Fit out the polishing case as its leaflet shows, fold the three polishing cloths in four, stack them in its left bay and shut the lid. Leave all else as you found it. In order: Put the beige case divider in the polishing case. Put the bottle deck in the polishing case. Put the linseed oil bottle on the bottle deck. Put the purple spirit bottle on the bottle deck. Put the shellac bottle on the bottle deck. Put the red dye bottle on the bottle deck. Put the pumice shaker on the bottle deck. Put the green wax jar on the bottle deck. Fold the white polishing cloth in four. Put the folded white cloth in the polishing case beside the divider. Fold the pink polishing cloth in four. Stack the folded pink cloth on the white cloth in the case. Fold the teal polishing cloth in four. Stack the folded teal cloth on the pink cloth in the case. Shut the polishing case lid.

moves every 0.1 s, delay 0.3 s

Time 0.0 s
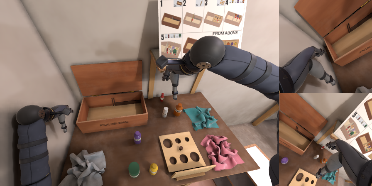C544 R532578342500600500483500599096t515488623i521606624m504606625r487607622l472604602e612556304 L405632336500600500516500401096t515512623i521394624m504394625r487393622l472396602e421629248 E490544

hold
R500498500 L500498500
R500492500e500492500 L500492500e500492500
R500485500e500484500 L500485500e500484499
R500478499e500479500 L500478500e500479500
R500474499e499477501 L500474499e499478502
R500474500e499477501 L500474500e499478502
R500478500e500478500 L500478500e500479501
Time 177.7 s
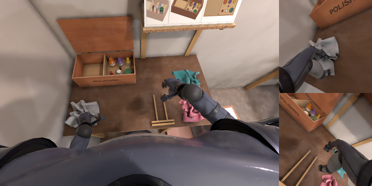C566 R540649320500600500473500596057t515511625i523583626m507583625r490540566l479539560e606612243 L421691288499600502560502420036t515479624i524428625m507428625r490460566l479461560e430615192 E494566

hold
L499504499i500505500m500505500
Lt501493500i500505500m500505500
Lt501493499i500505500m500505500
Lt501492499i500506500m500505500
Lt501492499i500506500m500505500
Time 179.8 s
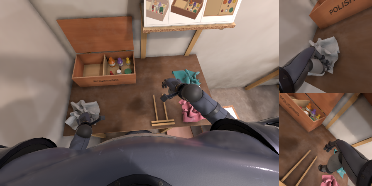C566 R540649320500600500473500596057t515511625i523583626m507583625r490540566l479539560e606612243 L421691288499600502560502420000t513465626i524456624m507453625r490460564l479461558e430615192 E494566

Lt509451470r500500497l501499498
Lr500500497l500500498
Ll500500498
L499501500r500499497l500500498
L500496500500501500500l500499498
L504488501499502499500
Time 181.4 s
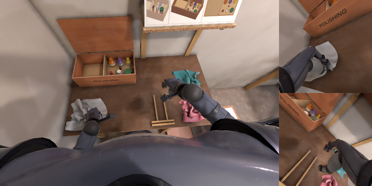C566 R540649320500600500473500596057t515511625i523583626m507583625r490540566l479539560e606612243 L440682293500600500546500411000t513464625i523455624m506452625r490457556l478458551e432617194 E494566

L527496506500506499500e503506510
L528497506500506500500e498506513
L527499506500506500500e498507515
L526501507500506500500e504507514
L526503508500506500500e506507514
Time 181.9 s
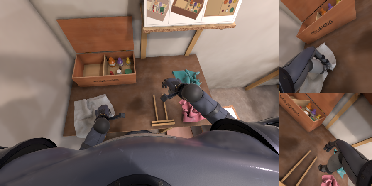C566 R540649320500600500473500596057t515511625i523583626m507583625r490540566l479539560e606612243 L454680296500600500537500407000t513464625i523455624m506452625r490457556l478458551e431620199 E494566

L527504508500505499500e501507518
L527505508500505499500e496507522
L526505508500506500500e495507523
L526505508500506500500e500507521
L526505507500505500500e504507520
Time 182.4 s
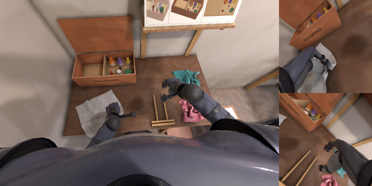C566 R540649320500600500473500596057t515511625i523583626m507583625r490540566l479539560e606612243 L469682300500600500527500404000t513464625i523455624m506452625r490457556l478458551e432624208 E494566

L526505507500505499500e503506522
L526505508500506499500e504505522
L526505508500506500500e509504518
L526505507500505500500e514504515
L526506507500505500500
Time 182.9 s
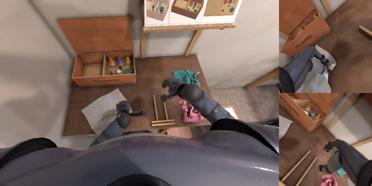C566 R540649320500600500473500596057t515511625i523583626m507583625r490540566l479539560e606612243 L483684304500600500517500401000t513464625i523455624m506452625r490457556l478458551e433627220 E494566

L525506507500504500500
L521506505500503499500
L516506504
L512505502
L507503501
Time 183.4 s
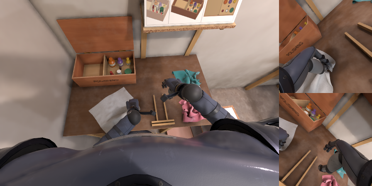C566 R540649320500600500473500596057t515511625i523583626m507583625r490540566l479539560e606612243 L496688308500600500509500400000t513464625i523455624m506452625r490457556l478458551e441629226 E494566

hold
L500501500500500501500
hold
hold
hold
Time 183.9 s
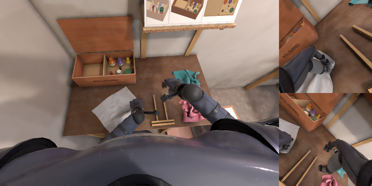C566 R540649320500600500473500596057t515511625i523583626m507583625r490540566l479539560e606612243 L500689308500600500509500400000t513464625i523455624m506452625r490457556l478458551e444629228 E494566

L500501500t508456475i494515491m497518487r500500501l500500501
Lt505478490i500496501m500501496r500501502l501501503
L500501500t502506498i501479502m500480500r500502505l501502507
Lt502518500i502472502m500479500r500502508l500502504
Lt501524501i499476499m499476501
Lt500515501i499488499m500488501r500501505l500500502
Lt500504500i499497499m500496500r500500502
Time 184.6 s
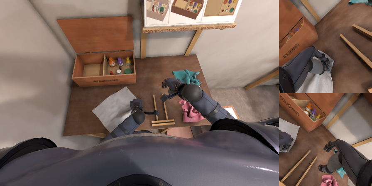C566 R540649320500600500473500596057t515511625i523583626m507583625r490540566l479539560e606612243 L500690308500600500509500400005t515462623i524442626m507441624r490459560l479460555e444629228 E494566

Lr500500501
Li500501500l500500502
hold
hold
hold
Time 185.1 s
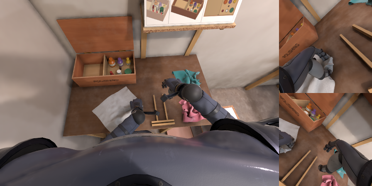C566 R540649320500600500473500596057t515511625i523583626m507583625r490540566l479539560e606612243 L500690308500600500509500400041t515481624i524425625m506425625r490460566l478460558e444629228 E494566

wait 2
R496501501500499500500t500508500i500492500m500491500 L499492500
R491503503500497500500t500505500i500498500m500498500 L497483500
R485506504500496500500t501520497i499491499m499491498r500500498l500500498 L491475498500499500500
R481507503500495500500t500504500i500494500m500495500r500500501l501500500 L483472495500496500500
R480507503500494500500t499502500r500500501 L474477490500494500500e480498489
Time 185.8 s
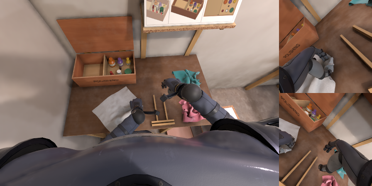C566 R538650321500600500471500596047t515516625i523579626m507577625r490540566l479539560e605613244 L499686308500600500509500400040t515481624i524426625m506425625r490460566l478461560e444629227 E494566

R480508503500493500500t500509498i500494499m500495499r499500500l501500500 L467486487500492500500e469497493
R480508503500493501500t502527492i499486497m499487496r500500497l500500497 L464491486500491500500e469495490
R479508503500494501500t500497501i500501500m500501501r500500501l499500500 L463491487500490500500e481493480
R480509503500494500500t499487503i501505501m500505502r500500501l500500501 L463491487499490500500e487492476
R481508503501493500500 L464491486499490500500
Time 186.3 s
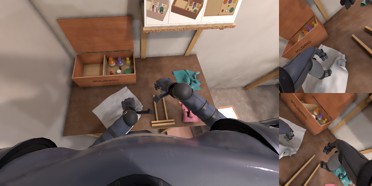C566 R528654323500600500461500592018t516534621i523567624m506567623r490540565l479539559e599617249 L485676303500600500520500402040t515481624i524426625m506425625r490460566l478461560e432627221 E494566

R482509502501494500500 L463491487500491501500
R481510502500494500500 L463492487500491501500
R480511502500494500500 L463493486500490500500
R481511503500494500500 L463494486500490500500e480488482
R482511502500495501500 L463497485500491500500e479486483
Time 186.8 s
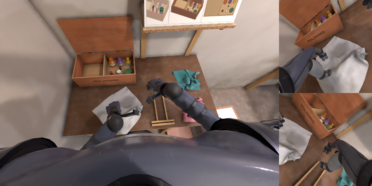C566 R517659324500600500450500587035t515522624i524572625m506572625r490540566l479539559e593620254 L465671296500600500538500407040t515481624i524426625m506425625r490460566l478461560e423622209 E494566

R483510503500495501500 L464499485500491501500e481485483
R484510502500495500500 L468500486500491501500
R486508502500496500500 L473500489500493500500
R489506501500497500500 L480500491500495500500
R493504500500498500500 L486500494500496501500
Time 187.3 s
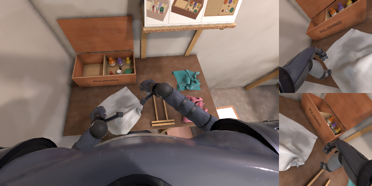C566 R508665325500600500442500581036t515521624i524572625m506572625r490540566l479539559e587623258 L446669288500600500553500415040t515481624i524426625m506425625r490460566l478461560e414615200 E494566

R497502500 L493500497
hold
hold
hold
hold
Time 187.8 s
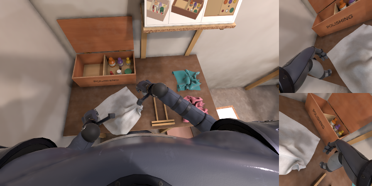C566 R505667326500600500439500579036t515521624i524572625m506572625r490540566l479539559e584623260 L439669286500600500558500419040t515481624i524426625m506425625r490460566l478461560e411612197 E494566

R497505499500499500500 L502504499500499500500t500496500i500501500m500501500l501500500
R495511498 L504510497t501484497i499507499m500507498r500500498l501500498
R491517497501499501500 L507516495500498500500t500495499i500502500m500502500r500501500l501500500
R489522496501499501500 L509520494501497500500t501485496i499508499m500508498r500500498l500500498
R489524495501498501500 L510521494501497501500t499508502i501498501m500498502r500500501l500500501e513505499
R488524495 L510521494501497501500t499509502m500497501e512505500
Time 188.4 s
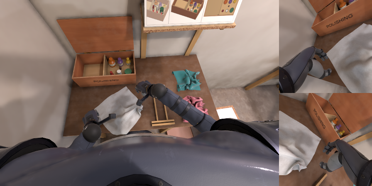C566 R503670325500600500438500579036t515521624i524572625m506572625r490540566l479539559e583624259 L440672285500600500559500419027t516472623i523430625m506429624r490460565l479461559e413612196 E494566

R489524495501499500500 L508522495501497501500
R490524496501499501500 L507523495
R494522497 L505520497500498500500
R496519498500499500500 L503517498
R498515499 L501513499
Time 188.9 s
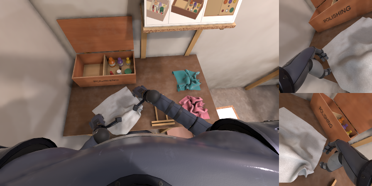C566 R497683323499600501436498577036t515521624i524572625m506572625r490540566l479539559e577626256 L445684282498600502563502423035t515478624i524428626m506428625r490460566l479461559e420615195 E494566

R500511500 L500509500
R500505501 L500505501
R500502500
hold
hold
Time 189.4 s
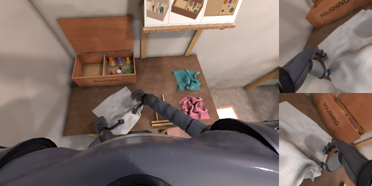C566 R495691322498600502436498576036t515521624i524572625m506572625r490540566l479539559e575627256 L446691281498600502564502423036t514479624i524428626m506427625r490460566l479461559e423616196 E494566

Lt502500500
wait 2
Rt501506500i500495500m500495500 Lt501495500i500506500m500505500
hold
Ri500495500m500495500 Li500506500m500505500
Rt500505500i500495500m500495500 Lt501496500i500506500m500505500
Rt500505500i500495500m500495500 Lt501496500i500506500m500505500
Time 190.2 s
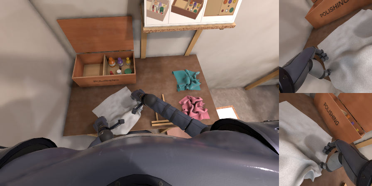C566 R495691322498600501436498576030t515524625i524568625m506569625r490540566l479539559e575627257 L446691281499600501564502423030t514477624i524433626m506431625r490460566l479461559e423616197 E494566

Rt500505500i500495500m500495500 Lt501495500i500506500m500505500
Rt500505500i500495500m500495500 Lt500495500i500506500m500505500
Rt500505500i500495500m500495500 Lt500495500i500506500m500505500
Rt500506500i500494500m500495500 Lt500495500i500507500m500505500
Rt500506500i500494500m500494500 Lt501494500i499507499m500505500
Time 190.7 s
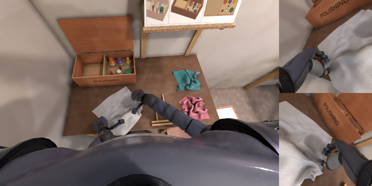C566 R495691322498600501436498576017t515529625i524561626m506561626r490540566l479539559e575627257 L446691282499600501564502423017t515472624i524441626m506438625r490460566l479461559e423616197 E494566

Rt500506500i500494500m500494500 Lt501494500i499507499m500505500
Rt500506500i500494500m500494500 Lt500494500i500506499m500505500
Rt500507500i500494499m500494500 Lt500494500i500504499m500506500
Rt500507499i499494498m500494499 Lt500493499m500506499
Rt500509499 Lt500492499m500505499
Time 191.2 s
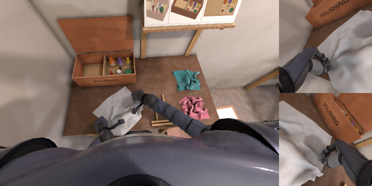C566 R495691322498600502436498576001t515536625i524552626m506553626r490540566l479539559e575627257 L446691282499600502564502423002t515466625i524451625m506446626r490460566l479461559e423616197 E494566

Rt501513496i498497499m500494497 L499502500t501495499m500501499
R501502500500500500500t503530486i496489495m498486491r500500498l500500498 Lt503479492i496510496m499509495r500500499l500500499
Rt506544473i493481490m497478485r500500497 Lt505463481i493517491m497517489r500500497l500500497
Rt507546470i493479488m496476484r500500497l501500497 Lt508453470i491523487m496523485
Rr500500497 Lt508454471r500500497l501500497
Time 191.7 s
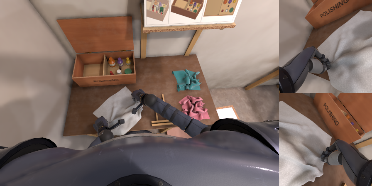C566 R495691323498600502436497576000t515541625i523547625m507551626r490540565l479539559e575627257 L447691282499600502564502424000t514463625i524452625m507450625r490460566l479461559e423616196 E494566

Rr500500497l501501498 Li491521488r500500497l501499498
Rr500500497l500500498 Lm497521486l501499498
Rr500500497l500500498 Lr500500497l500500498
Rl500500498 Lt508455472l500500498
R501503500r500501497l500501498 Lr500499497l500500498
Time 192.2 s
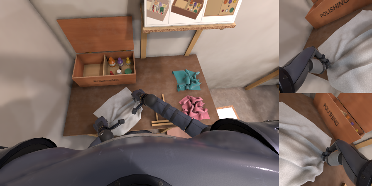C566 R495691322498600502435497576000t514542624i523545624m506550626r490540560l479540555e575627256 L446691282498600502564502424000t514460624i524454624m506452625r490460561l479460555e423616196 E494566

Rl500501498 Ll500499498
R501501500l500501498 L499499499
R501497500r500501499 L499495500r499499499l500499499
R501492500l500501499 L499489501r499499499l500499499
R501486502500501500500r500502499 L499484503500501500500m497522485
R501484503500502500500 L498483505500502500500r500499499e491498502
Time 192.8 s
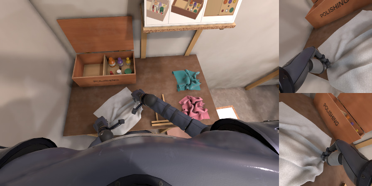C566 R495690322498600502435497576000t514542624i523545624m506550626r490541557l478541552e575627256 L446691281498600502564502424000t514459624i524454624m506452625r490459557l479459552e423616196 E494566

R501483504499502499500 L497483508500502500500
R501484506499503499500 L496484512499503499500r500499499
R501484508499503499500 L496485514499504499500
R501486508499503500500 L496487513499504499500
R501487507499503500500 L496489510499503500500
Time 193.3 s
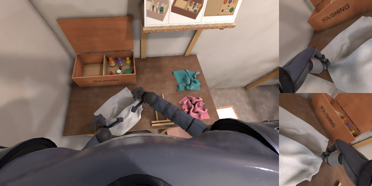C566 R495683324499600501437498578000t514542624i523545624m506550626r490543556l478542551e575626257 L445682284499600502562502422000t513459624i524454624m506452625r490458556l478458551e419615197 E494566

R500490505500503499500t507539473 L497491509500502500500
R500493503500502499500i493481489 L498493507
R500495502 L498496504500501499500
Rt500495502i500505502m501504501r500499502l501499502
Rr500498505l501498505
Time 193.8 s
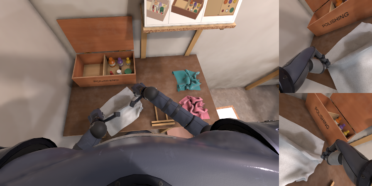C566 R496676327500600500442500581000t515548623i523545624m506546624r490543556l478542551e574626259 L443676290500600500558501419000t513459624i524454624m506452625r490457556l478458551e416616201 E494566

Ri500503501r500498507l501498506
Rt501509497i498495498m500496498r499500501l500500501
Rt502511495i498494497m499495497r500500497l500501498
Rt501506496i499496498m499498498r500500497
Rt501503498i500497499m499499500r500501497l500501498
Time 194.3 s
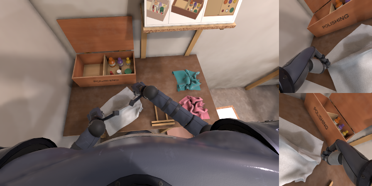C566 R496675327500600500442500582000t515546624i524551626m506549625r490541562l479540556e574626259 L443675291500600500557500418000t513459624i524454624m506452625r490457556l478458551e415616201 E494566

Rt502501498i500498499m499500500r500501497l500501498
R500501500t502498500i500501500m499503501r500500498l500500499
R499502498t501486501i502510502m499514502r500499502l501499502
R499503496501500501500t501473502i501524502m499526503r500499504l500499503
R499504495t500470501i500526500m501527501r500499508l500498506
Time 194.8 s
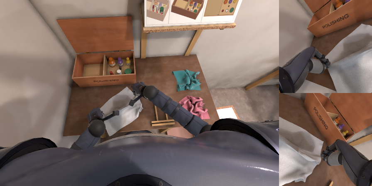C566 R496675327500600500442500582000t515546622i525550625m505549625r490542557l478541552e574626259 L443676291500600500557500418000t513459624i524454624m506452625r490457556l478458551e415616201 E494566

R500505495i499519499
R499507495501500501500t499491500i499508499m501507499l501499504
R499508496i499502499m501501499r500500502
R499508497
R500508498t500501500
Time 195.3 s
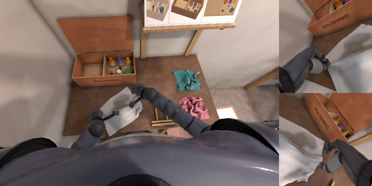C566 R496678326499600501442498582049t516515624i525579626m505579627r490540565l478539558e574627256 L443676291500600500557500418000t513459624i524454624m506452625r490457556l478458551e415616201 E494566

R500508499i499500500
R500508499i499499500m500499500
R500508499
R500508499
R500508500
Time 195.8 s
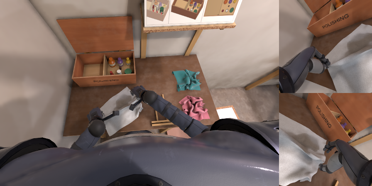C566 R495682324498600502442497582050t516515624i524579626m506579626r490540566l479539559e574627255 L443676291500600500557500418000t513459624i524454624m506452625r490457556l478458551e415616201 E494566

R500509500
R500508500
R500507499
R500507499
R500506500
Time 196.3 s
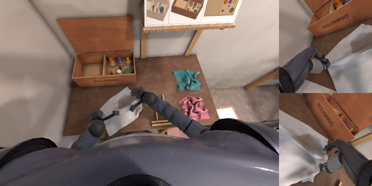C566 R495686324498600502442498582049t516515624i524578626m506578626r490540566l479539559e573627255 L443676291500600500557500418000t513459624i524454624m506452625r490457556l478458551e415616201 E494566

R499504500
R499502500
hold
hold
hold
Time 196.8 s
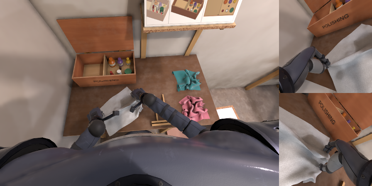C566 R495689324498600502442498582049t516515624i524578626m506578626r490540566l479539559e572627254 L443676291500600500557500418000t513459624i524454624m506452625r490457556l478458551e415616201 E494566

R500501500t499505501i500495500m500494500
hold
R500502500i500495500m500494500
Rt500505500i500494500m500494500
Rt500505500i500494500m500494500
Rt500505500i500494500m500494500
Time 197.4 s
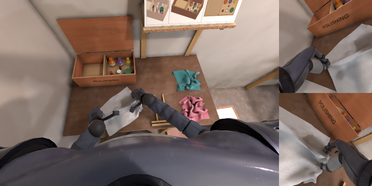C566 R495690324498600502442498582039t515519625i524573626m506572626r490540566l479539559e572627254 L443676291500600500557500418000t513459624i524454624m506452625r490457556l478458551e415616201 E494566

Rt500506500i500494500m500494500
Rt500506500i500494500m500494500
Rt500506500i500494500m500494500
Rt500506500i500494500m500494500
Rt500506500i500494500m500494500
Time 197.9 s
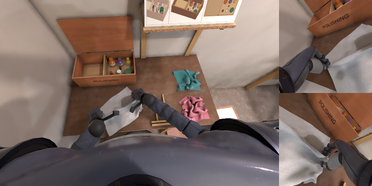C566 R495690324498600502442498582021t515527625i524564626m506563626r490540566l479539559e572627254 L443676291500600500557500418000t513459624i524454624m506452625r490457556l478458551e415616201 E494566

Rt500506499i500494499m500494499
Rt500506499i500494499m500494499
Rt500506500i500494500m500494500
hold
Rt500505500i500495500m500495500
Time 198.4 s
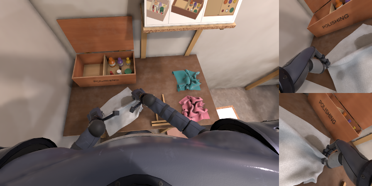C566 R495690324498600502442498582003t515536624i524554625m506553625r490540566l479539559e572627254 L443676291500600500557500418000t513459624i524454624m506452625r490457556l478458551e415616201 E494566

Rt500508499i500494499m500495499
hold
Rt502522492i496490496m499489493r500500499l500500499
Rt505538480i493483492m498481487r500500497l500500498
Rt507549469i491477488m496475482l501500497
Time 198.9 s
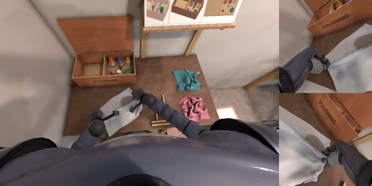C566 R495690324498600502442498582000t515537626i525550625m506551628r490540566l479539559e572627254 L443676291500600500557500418000t513459624i524454624m506452625r490457556l478458551e415616201 E494566

Rr500500497
Rr500500497l501501497
Ri491477488r500500497
Rr500500497l500500498 L500499501
R501496501500501500500m496475483r500500497l500500498 L500496503500501501500
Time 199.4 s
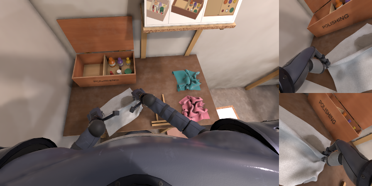C566 R495690324498600502442498582000t515539625i525549625m507551626r490540562l479539556e572627254 L443676291500600500557500418000t513459624i524454624m506452625r490457556l478458551e415616201 E494566

R501490502l500500498e503499504 L501493506
R500483504r499501498l500501498 L500489511499503500500
R500478506499501499500 L499486514499504500500
R500476506l500501499 L498485516500504500500
R499476506499501500500r500501499l500501499 L498486516500503500500
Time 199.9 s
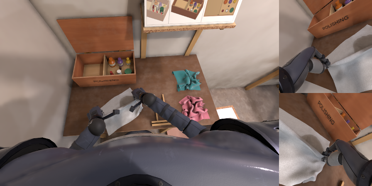C566 R495686325498600502443498582000t515539625i524548625m507551626r490540558l479540552e573627256 L443673293500600500556500417000t513459624i524454624m506452625r490457556l478458551e415617203 E494566

R500476506499502500500 L497486517500504500500e492503517
R501476507r500501499l500501499 L497486517500504500500e490502517
R500477509500503499500r500502499 L496487517500504500500
R500478511500504499500 L496487518500504500500
R499479512499505500500 L496487518500504499500
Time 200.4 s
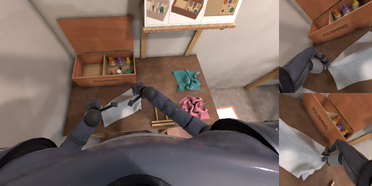C566 R495673328499600500445499584000t515539625i524548625m507551626r490541556l478541551e573627259 L442665302500600500550500413000t513459624i524454624m506451625r490457556l478458551e411619211 E494566

R500480513499505500500 L496487517500504499500
R500480515500505500500 L496487517500504500500
R500480515500506500500e496497517 L496487517500504500500
R499480515500506500500e500494523 L496487517500504500500
R500481515500506500500e498495520 L496487517500504500500
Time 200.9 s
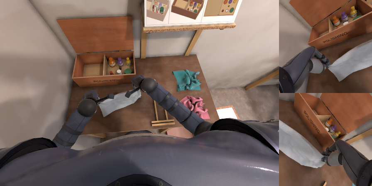C566 R495662335500600500453500588000t515539625i524548625m507551626r490543556l478542551e569627263 L440658311500600500543500410000t513459624i524454624m506451625r490457556l478458551e408620220 E494566

R500483513500505500500e495497514 L497489515500503500500
R500485511500504500500e497496515 L498491513500503500500
R500488508500503500500e501494515 L498492509
R500493506500503500500e503495512 L498494506
R500497503 L499497503500501500500
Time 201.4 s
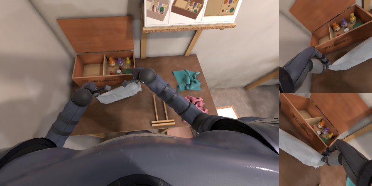C566 R495652342500600500462500592000t515539625i524548625m507550626r490543556l478542551e568624273 L438652320500600500537500407000t513459624i524454624m506451625r490457556l478458551e406620229 E494566

hold
L500500500
hold
hold
hold
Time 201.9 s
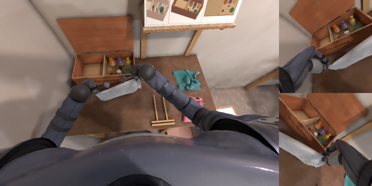C566 R495651344500600500464500593000t514539625i524548625m507550626r490543556l478542551e568623276 L437651321500600499536499407000t513459624i524454624m506451625r490457556l478458551e405620231 E494566

hold
hold
hold
hold
hold
